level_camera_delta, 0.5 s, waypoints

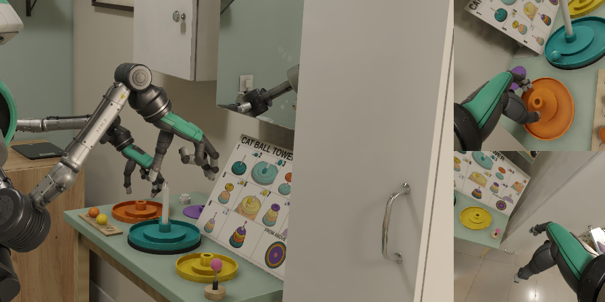R -71 382 1355, 0 100 0, 93 0 37, 96, tips 15 -12 123, 23 106 124, 6 106 125, -10 40 66, -21 39 60. L -219 623 2012, 1 100 0, -98 1 19, 59, tips 15 -10 124, 24 -83 126, 6 -84 125, -10 -40 66, -21 -39 59. Base. Camera 696, 1 24 97, 100 -5 0

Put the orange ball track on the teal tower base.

R500500500t500500500i499500500m499500500r500500500l500500501 L500534501500500500453t500479500i500518500m500517500r500500500l500500500 B500500500
